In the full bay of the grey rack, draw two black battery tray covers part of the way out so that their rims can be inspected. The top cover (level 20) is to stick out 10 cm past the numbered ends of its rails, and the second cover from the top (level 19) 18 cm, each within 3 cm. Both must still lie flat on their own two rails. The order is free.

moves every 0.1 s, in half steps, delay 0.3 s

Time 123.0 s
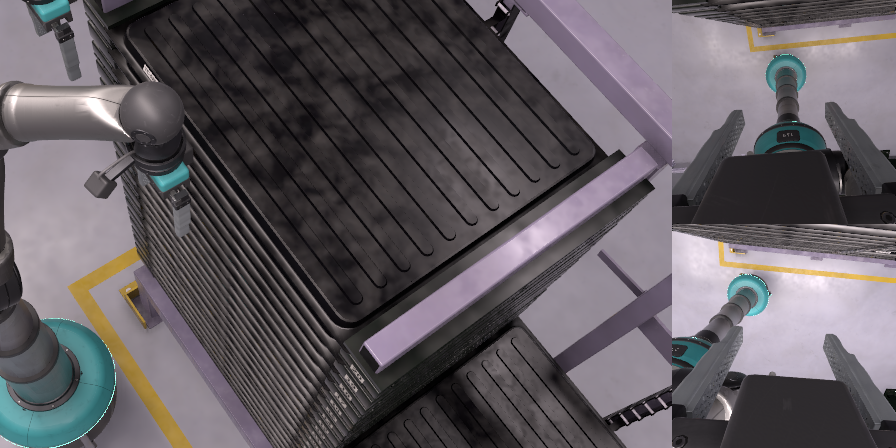C565 R477763370500600501559501420080e419738381 L435763430500600500560500420080e378738443

hold
R502506501505500503500
R505518503513500505494
R509530505521498508500
R511536509529498510496
R512538511535500511500
R513536514535502511496e516494468
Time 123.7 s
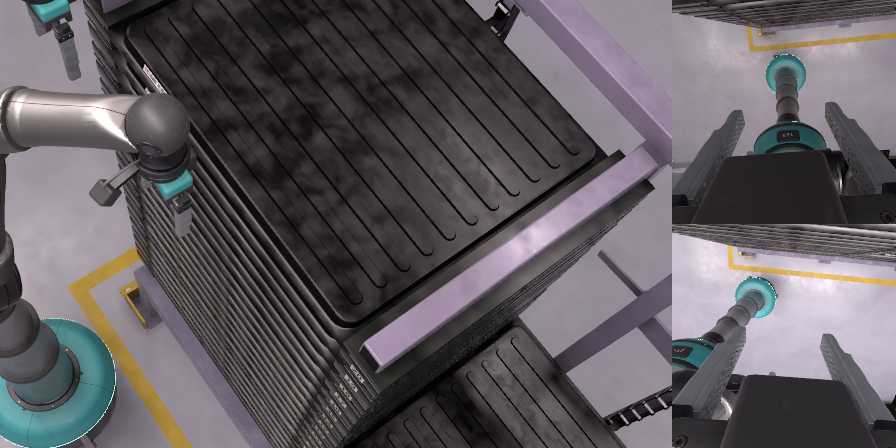C565 R477767371496599510560510420074e421737379 L435763430500600500560500420080e378738443

R510534515533502510500e515494467
R510532515534504508496e515496467
R509528517536504509500e518500476
R509526517534506508497e524502486
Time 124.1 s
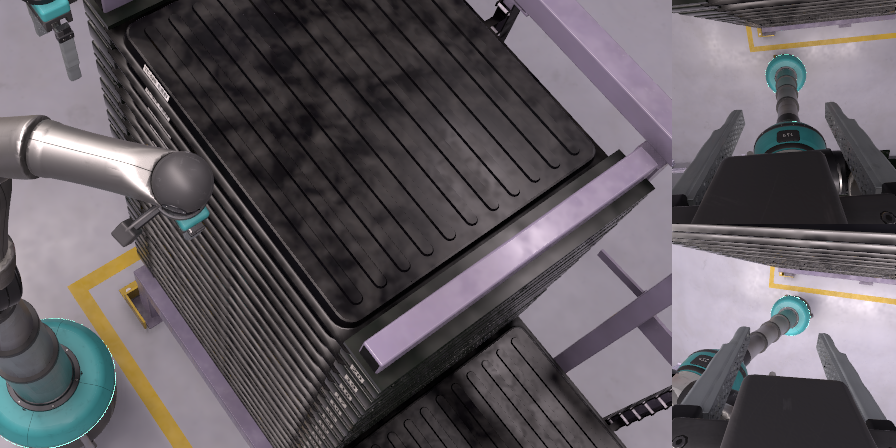C565 R480775374488593535557535426066e424736373 L435763430500600500560500420080e378738443

R512524516534508508500e521502487
R513520514534510508496
R511518513533510507500
R512518511533512507496
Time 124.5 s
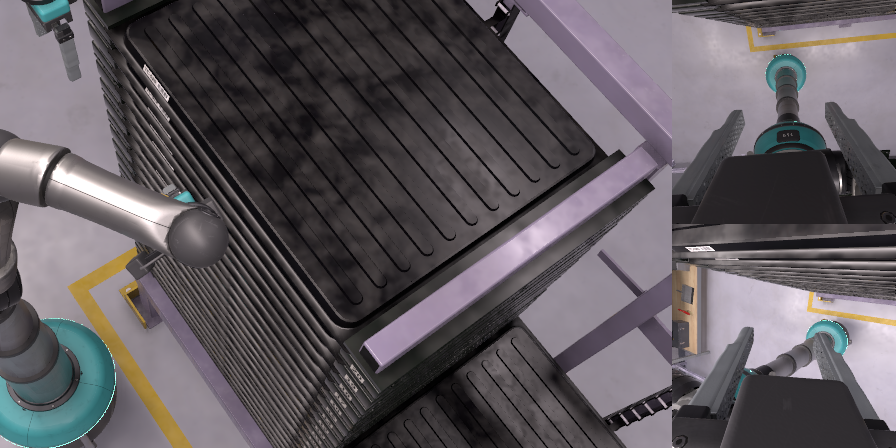C565 R482781378485579559551558436059e429736368 L435763430500600500560500420080e378738443

R512516511533514507500
R515514511533514507496
R516512509530516508500
R515512506530518508497e510504467
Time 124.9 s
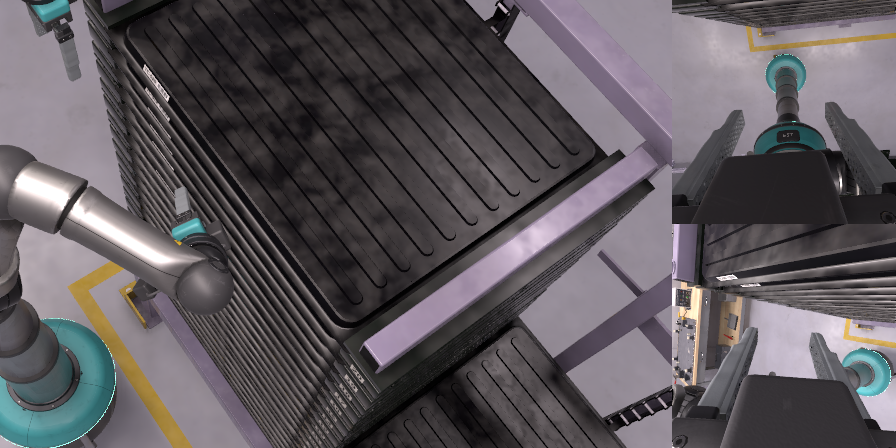C565 R485785380487563577543573447051e432737364 L435763430500600500560500420080e378738443

R517512503530518508500e510504462
R518510501530518508500e517506475
R519510499527520509500e524510495
R519512499527522509500e523510497
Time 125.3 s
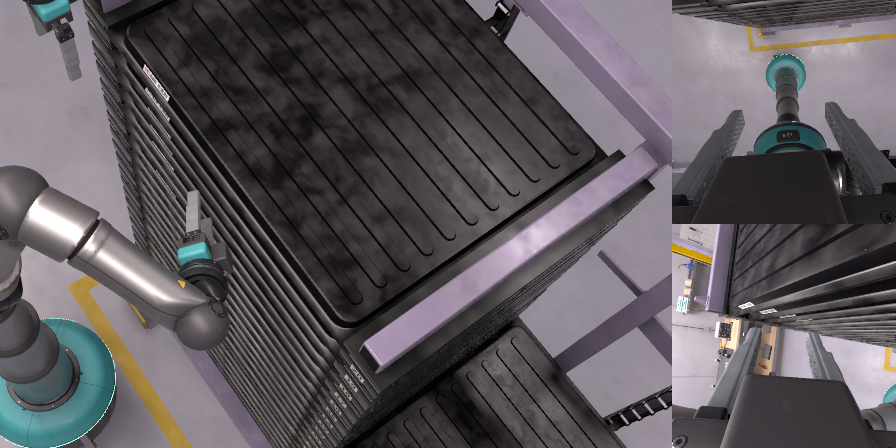C565 R488788382495539592531588464044e436738355 L435763430500600500560500420080e378738443

R520512498527524509500
R520514493525524510500
R520514489524524511500
R520516489524524511500
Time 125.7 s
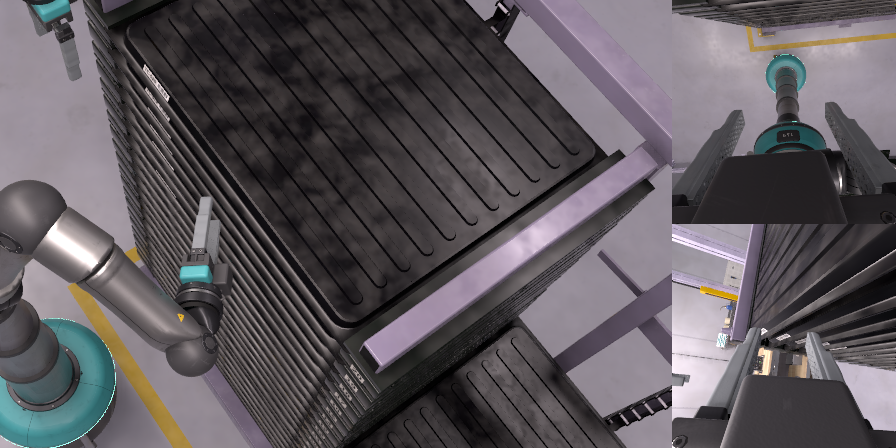C565 R493790382509519598520596479044e440740353 L435763430500600500560500420080e378738443

R521520487524526511500
R520522486523526513500
R515518486518522513500
R511514488513518510500
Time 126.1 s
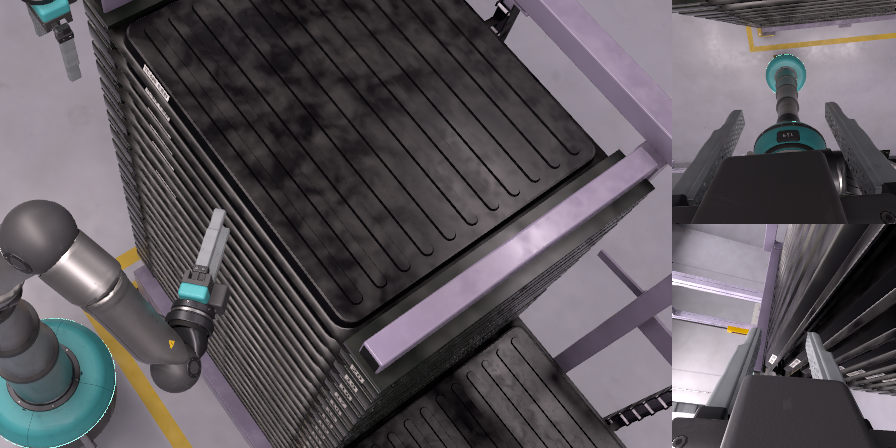C565 R497794379527502596510599495044e444742347 L435763430500600500560500420080e378738443

R507510492506512506500
hold
hold
hold
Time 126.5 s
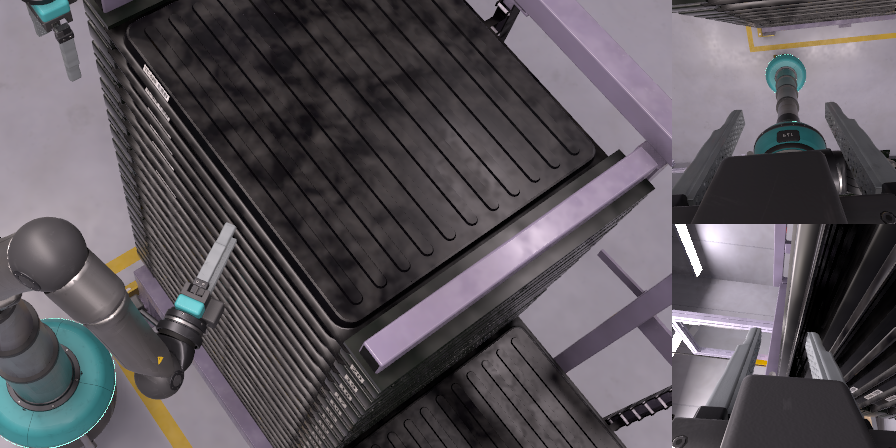C565 R500797377539495592503600504044e445744344 L435763430500600500560500420080e378738443

R526502519
R550506538502498501500e536518534
R561508547e542522540
R559508546
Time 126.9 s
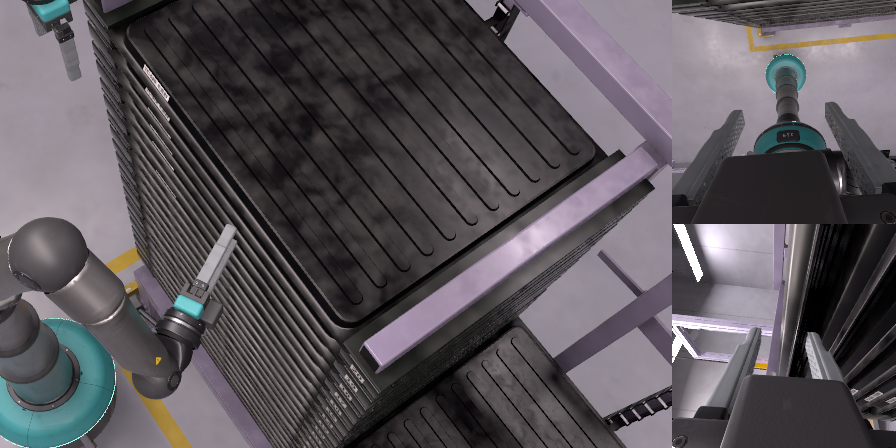C565 R501797377540495591502600504044e446744344 L435763430500600500560500420080e378738443

R546504533
R530502520
R515502511
R504502505
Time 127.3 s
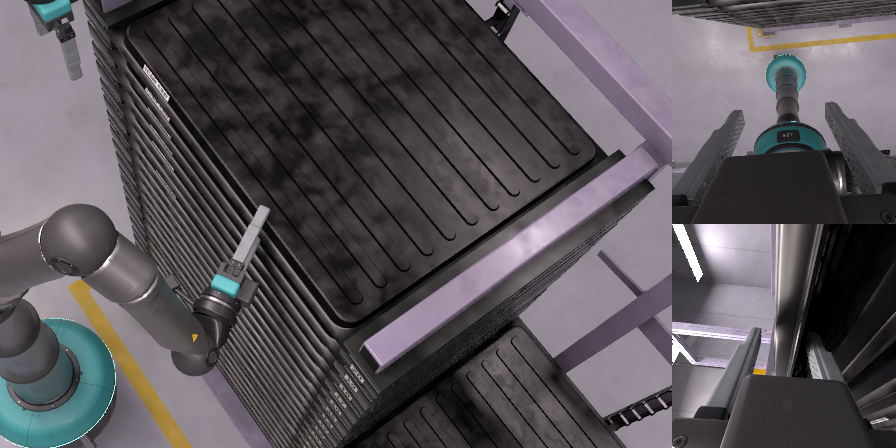C565 R514799387539495592502600505044e454748351 L435763430500600500560500420080e378738443

hold
R498500499501500498460
R499500497501500498460
R501500498500500500460
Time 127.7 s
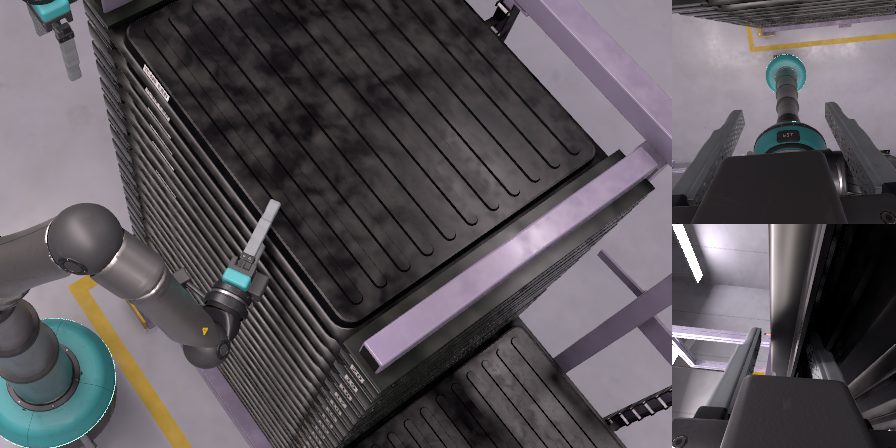C565 R516799389540495592502600505044e455749352 L435763430500600500560500420080e378738443

R502500501500500500467
hold
hold
hold
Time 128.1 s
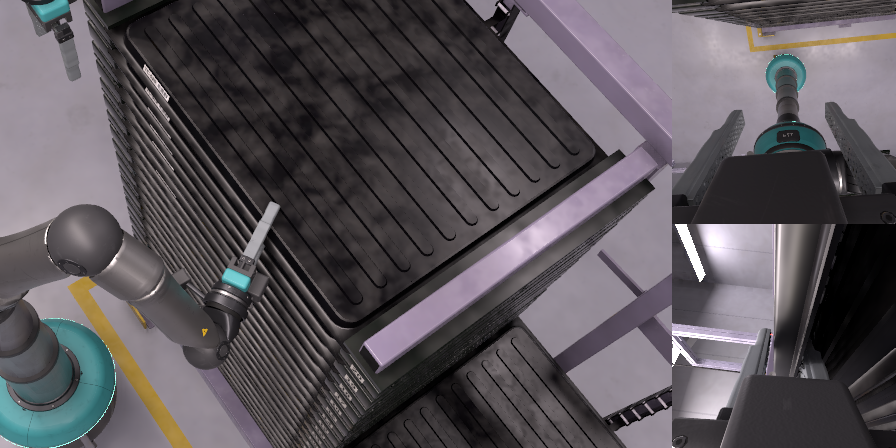C565 R516799388540494592503600505024e455749352 L434763430500600500560500420080e378738443

R500506500500500504500
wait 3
R498496499
R497486498
R488484493
R478484485
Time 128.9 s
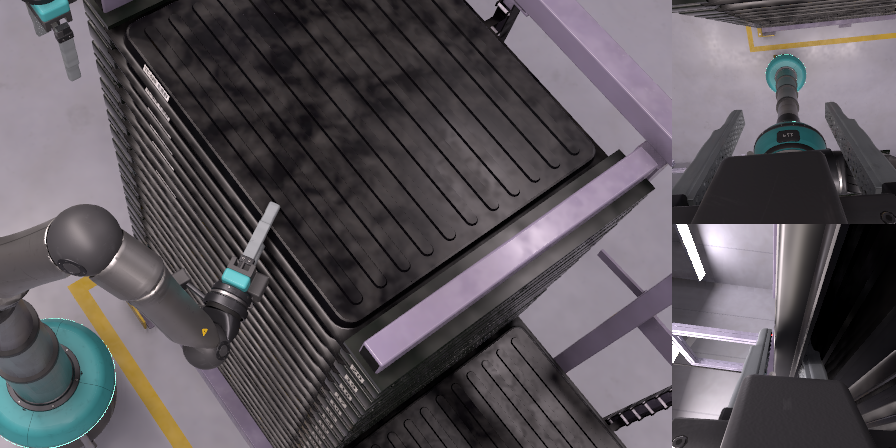C565 R516799388540494592504600505024e455749352 L435763430500600500560500420080e378738443

R466484476
R458484469
R453486466
R451484465
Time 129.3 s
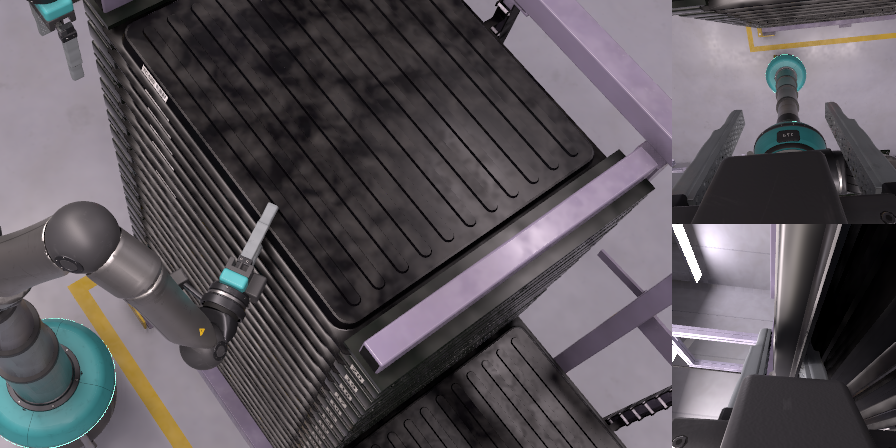C565 R514798387540495592502600504024e452747351 L435764430500600500560500420080e378738443

R449484464502500501500
R448486463
R454490467
R464492475
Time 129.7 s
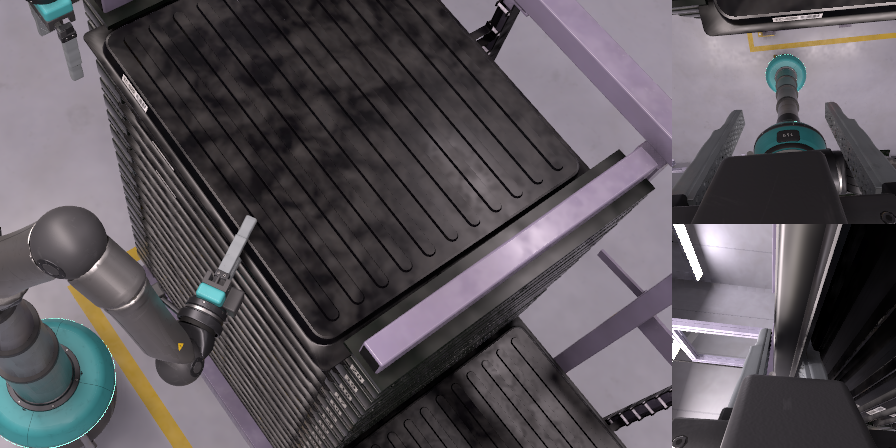C565 R505797380540495592502600504024e448744348 L436764430499600500560500420080e378738443

R477502484
R488510493
R492506498
hold
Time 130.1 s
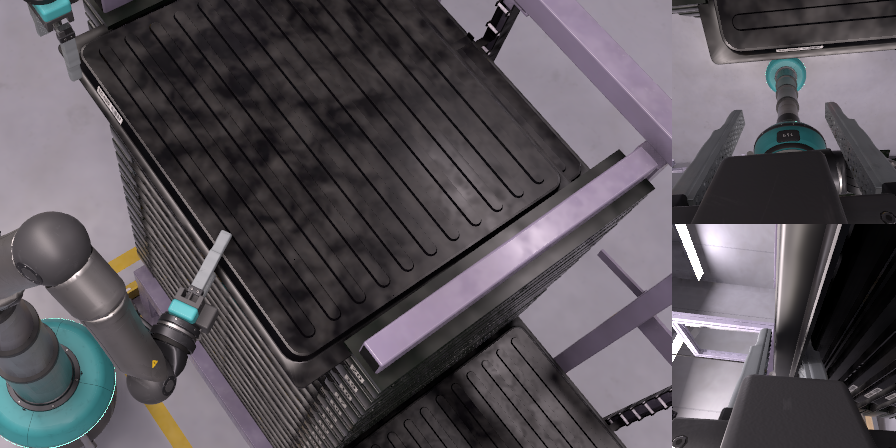C565 R497797374540495591503600504024e446744345 L435763430500600500560500420080e378738443

hold
R494502499501500503520
hold
hold
R500504500
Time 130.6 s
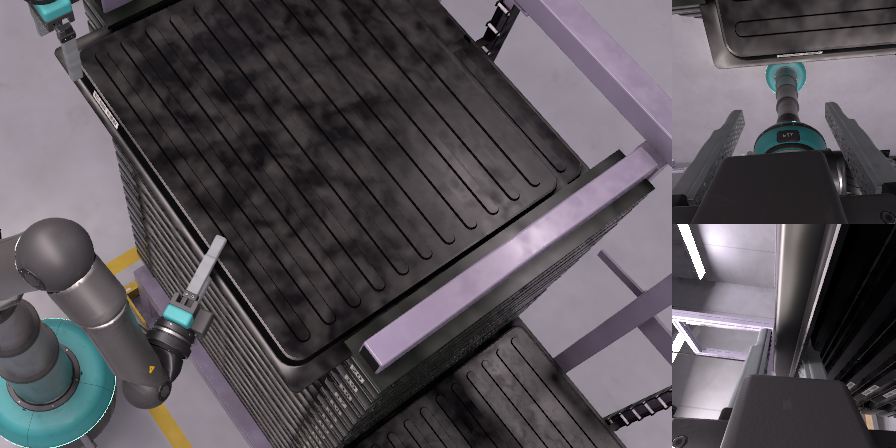C565 R496799373540494591504600505024e447744344 L435763430500600500560500420080e378738443

hold
hold
R491500492
R473498480
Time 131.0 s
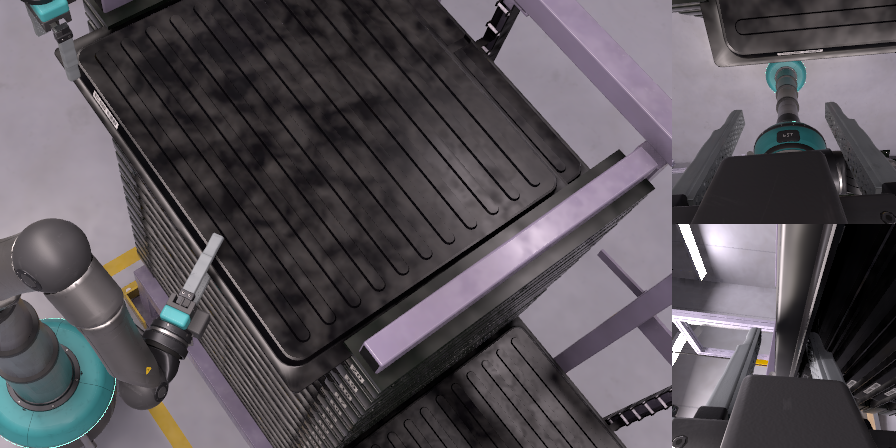C565 R496799373540494591503600505044e447744344 L435763430500600500560500420080e378738443

R454504467
R443514458
R449534461
R467560474
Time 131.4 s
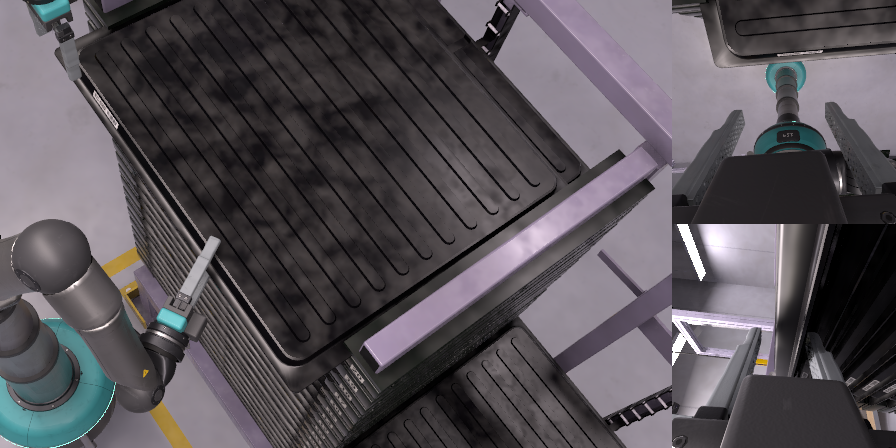C565 R493799371540494591503600505044e446744343 L435763430500600500560500420080e378738443

R494566494
R523550516e528532475
R550530538e521518496
R570512554e519510515
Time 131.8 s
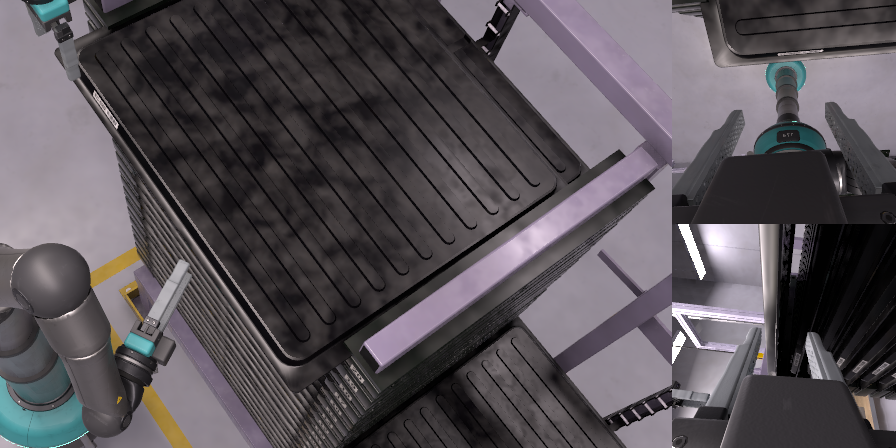C565 R482808364541494591502600506044e451750333 L434763430500600500560500420080e378738443

R580502562e518506524
R584500562499500502500e520506525
R580500558
R573500554
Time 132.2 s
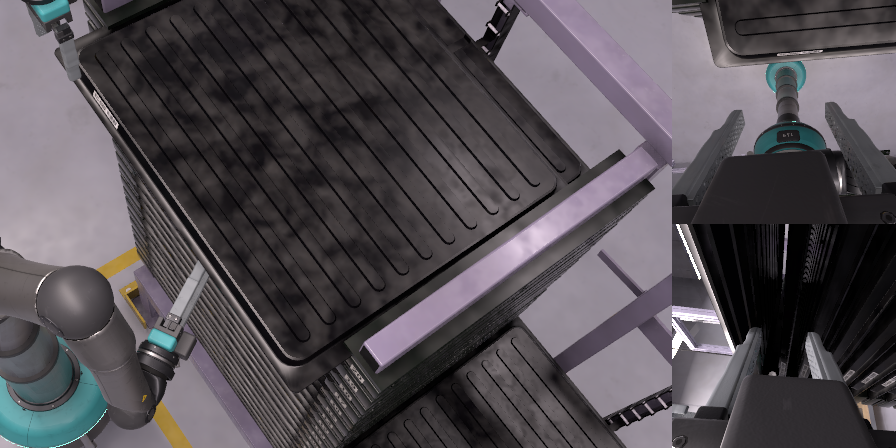C565 R494814373540494592503600506044e455754335 L435763430500600500560500420080e378738443

R559498546
R546498533
R527500520e511506525
R511500509e507502520
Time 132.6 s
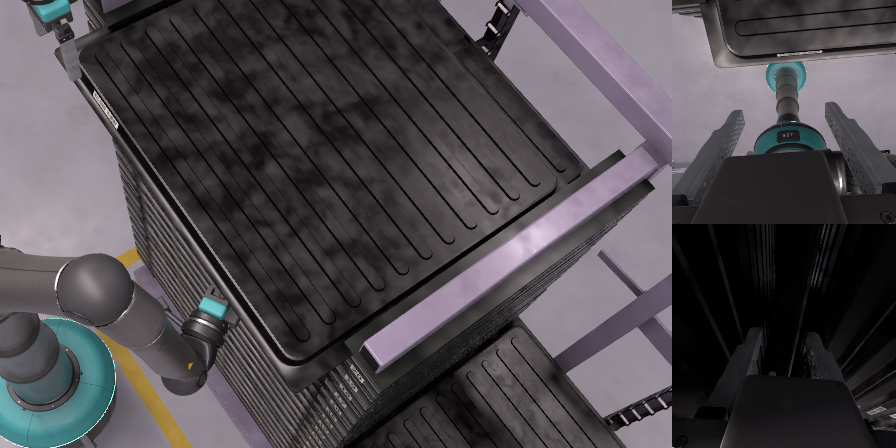C565 R511814385539494592502600505044e460756339 L435763430500600500560500420080e378738443

hold
hold
R501500498500500500460
R501500498500500500460
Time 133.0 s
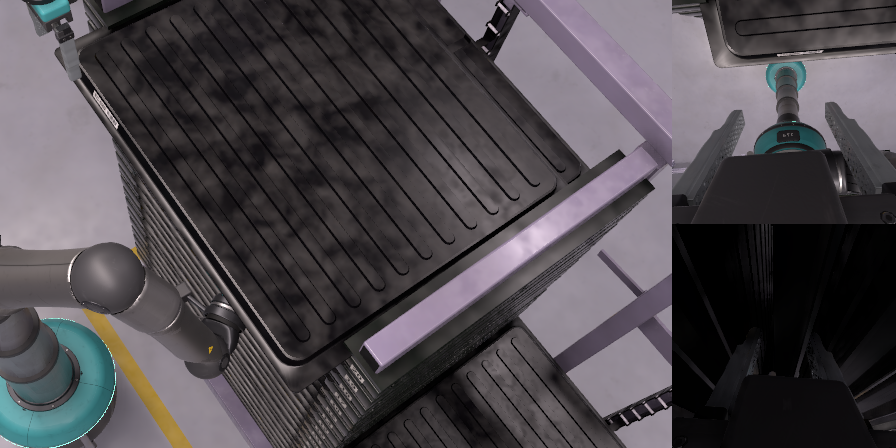C565 R516814389540495592502600505044e462757342 L435763430500600500560500420080e378738443

R500500500500500500461
hold
hold
hold
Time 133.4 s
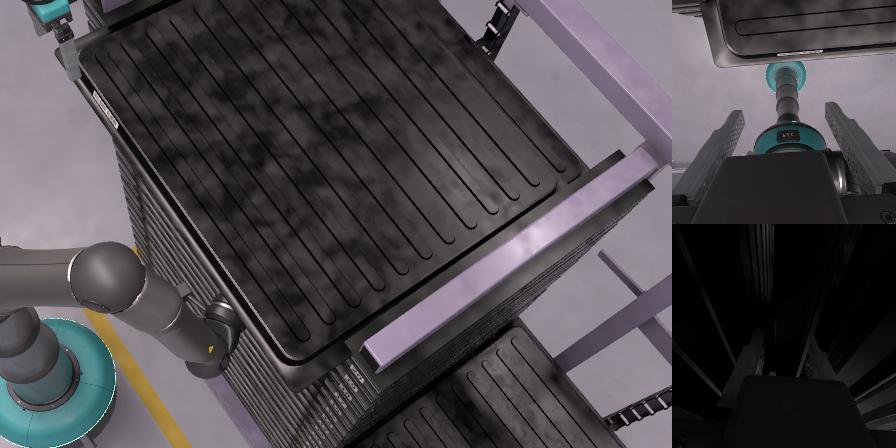C565 R516814388540495592502600505026e462757342 L435763430500600500560500420080e378738443

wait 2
R498492499
R495484497
R486484492
R477484484
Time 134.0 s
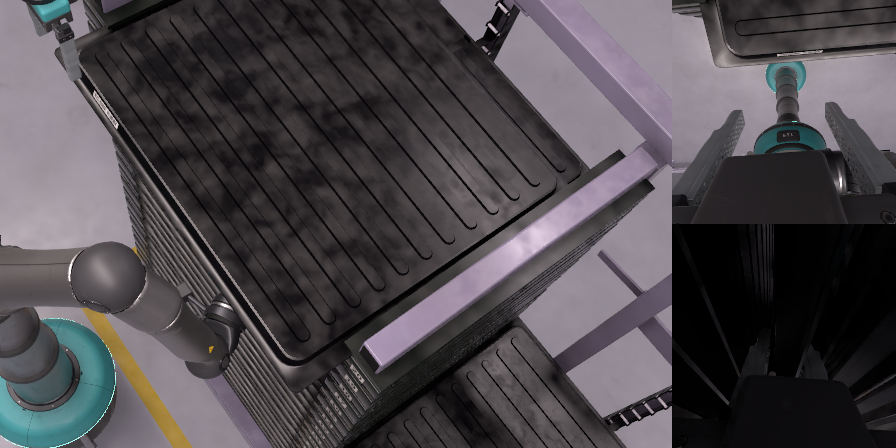C565 R516814388540495592503600505024e462757343 L435763430500600500560500420080e378738443

R466484476
R460484470
R454488467
R451486465
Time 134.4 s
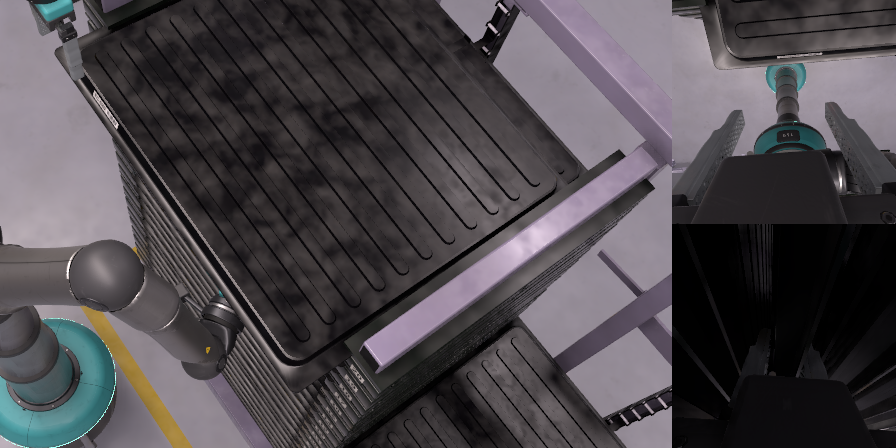C565 R515813387540495592503600504024e460756342 L435764430500600500560500420080e378738443

R446484462
R445488459
R445490459
R448492458
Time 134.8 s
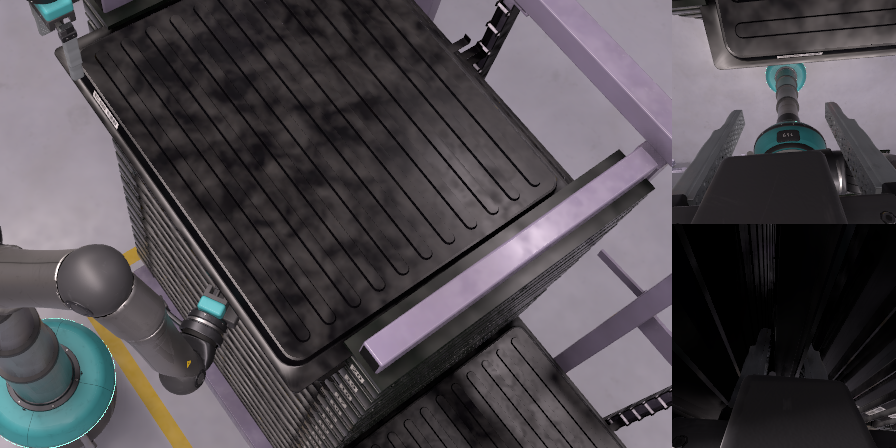C565 R506812381540495592503600504024e457753339 L436764430499600500560500420080e378738443

R449492461
R447492460
R447490460
R447492460
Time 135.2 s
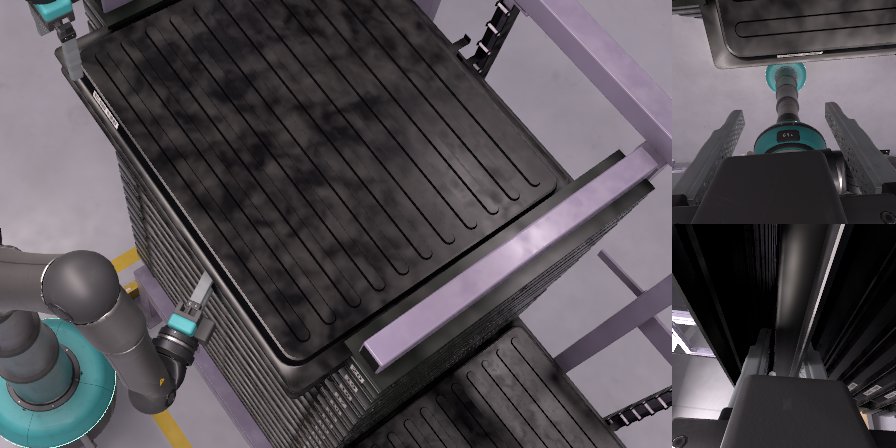C565 R495812372540495592503600504024e453752336 L435764430500600500560500420080e378738443

R454492467
R464494475
R477500484
R486508492
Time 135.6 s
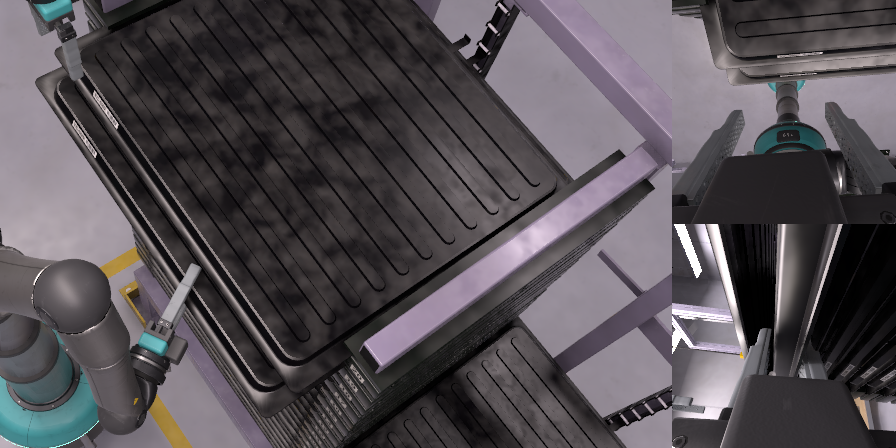C565 R485812365540495592503600504024e452751332 L435764430500600500560500420080e378738443

R492506498
R496498500501500503500
hold
hold
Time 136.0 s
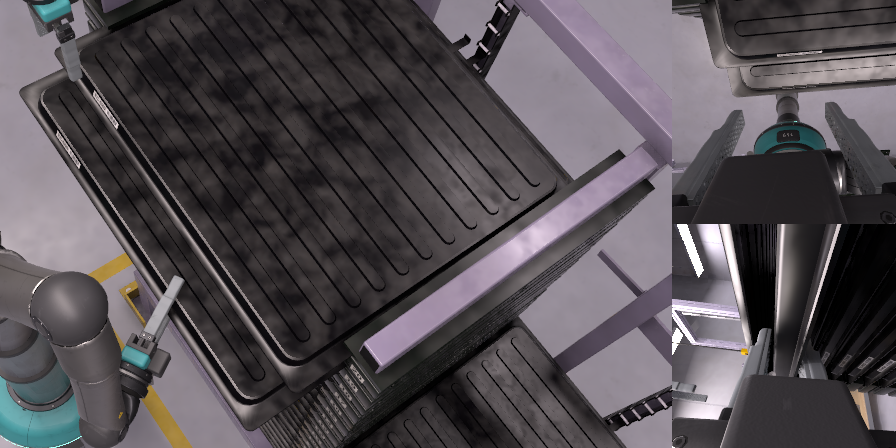C565 R481814362540494592503600505024e452753330 L435763430500600500560500420080e378738443

R497504498501500503520
hold
hold
R500502500
R499502502499498502536
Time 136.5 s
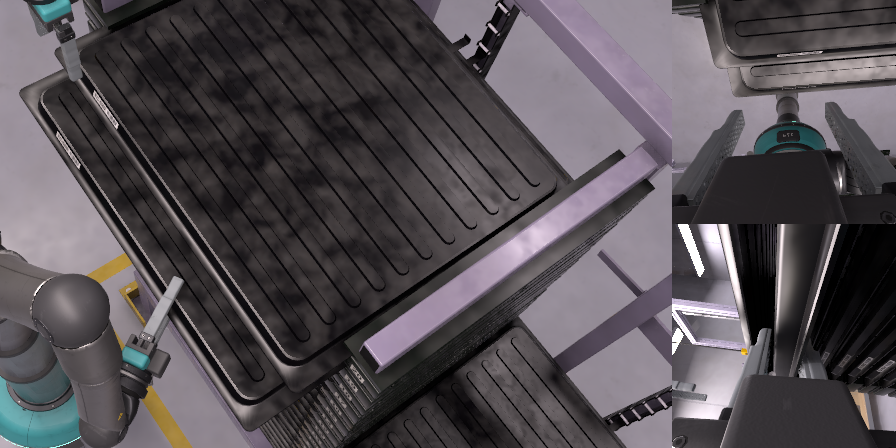C565 R480814362540493592503600506032e452753329 L435763430500600500560500420080e378738443

R480502502499494502500
R460500502500488500500
R437500501500480500500
R419502500500474500500
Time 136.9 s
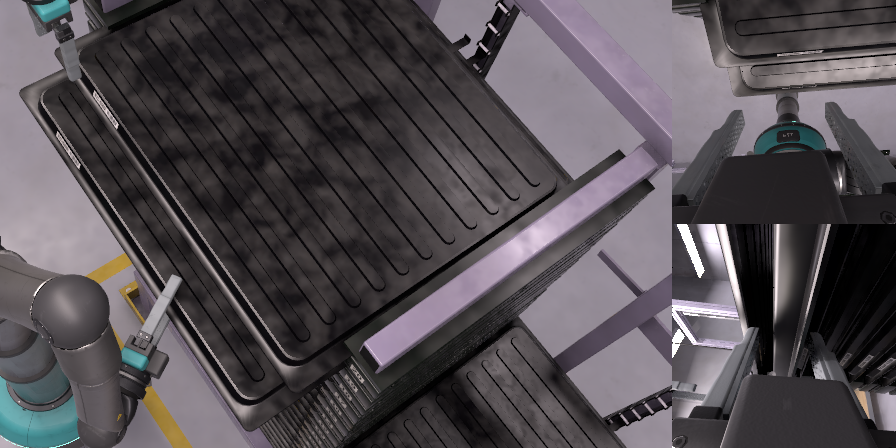C565 R480814362539494592502600505057e452753330 L435763430500600500560500420080e378738443

R414500497500472500500e492500486
R415500495500474500500e490500485
R430502494500478500500e493500489
R449500496500484500500
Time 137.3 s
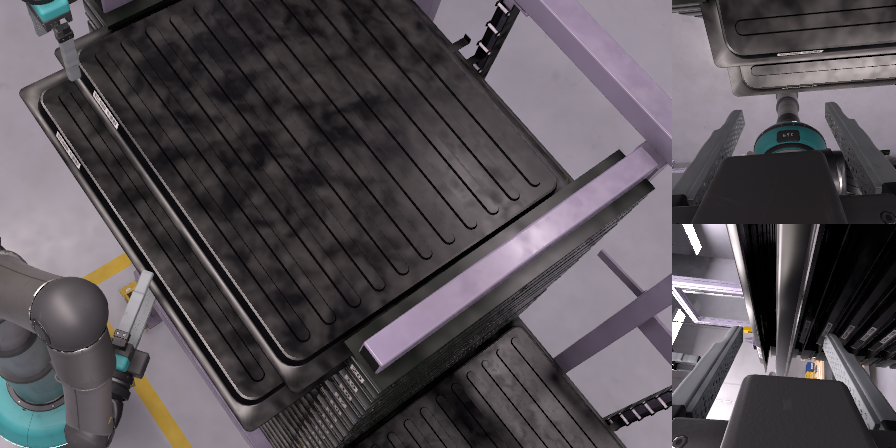C565 R467814362527494596501600506080e452754329 L435763430500600500560500420080e378738443

R473500498500490500500
hold
hold
hold
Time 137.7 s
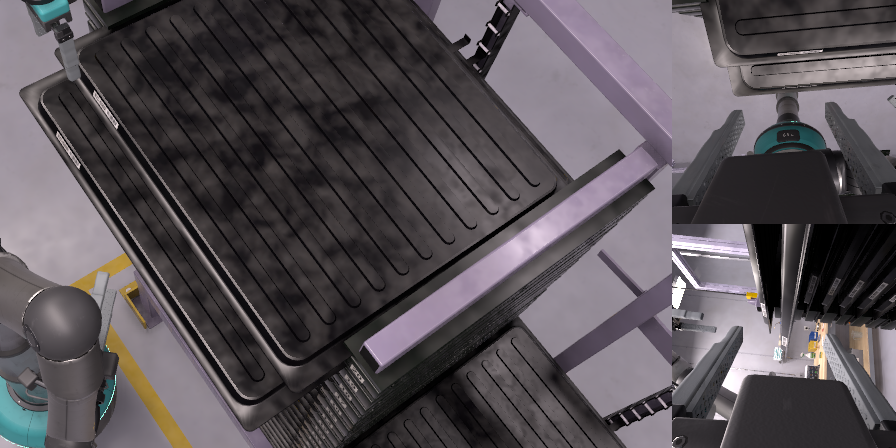C565 R451814361511494599500600506080e450754326 L435763430500600500560500420080e378738443

hold
hold
R500500500
hold
